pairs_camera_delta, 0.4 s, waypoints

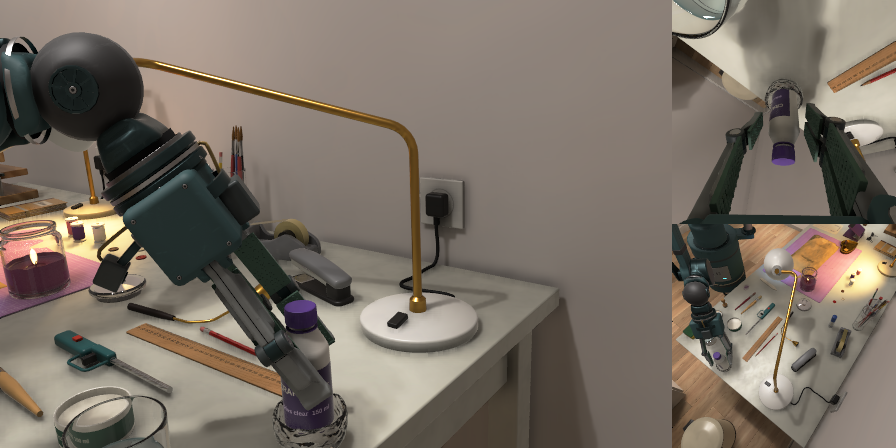R -32 129 564, 55 78 29, -14 -26 96, 72. Camera 363, -6 -96 -27

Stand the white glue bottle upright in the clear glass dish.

position x=-6 y=-8 z=-4 grip=-1
